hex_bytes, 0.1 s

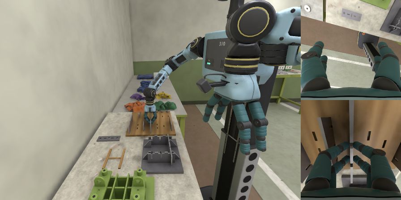R -15 533 996, 0 100 0, 100 0 -1, 6, tips 19 -10 131, 19 12 131, -19 12 131, -19 -9 131. L 179 191 305, 0 100 0, -23 0 97, 112, tips 19 66 131, 19 -66 131, -19 -66 131, -19 66 131. Base. Camera 583, -1 35 94, 100 3 0

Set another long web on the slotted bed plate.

7FE7FF7C2800800800FFF80087B7AA8007577728007577728008A9774800800800800800800000800800800800800800800800800800800800800800800
